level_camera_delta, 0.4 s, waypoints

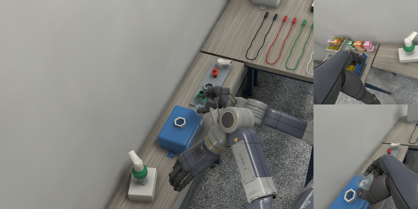R 3 1343 1155, -80 59 11, 14 -1 99, 21, tips 15 23 124, 15 72 125, 6 45 62, -10 43 56, -22 42 51. L -34 1222 804, -5 100 6, 94 3 35, 96, tips 15 12 123, 21 -106 124, 4 -106 125, -13 -107 122, -28 -104 102. Base. Camera 1497, -8 75 65, 99 11 0

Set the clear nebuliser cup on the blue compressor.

R478500497499499500485t502516496i502484496m500500500r500499500l501499500 L500500500500500500500 B500500500
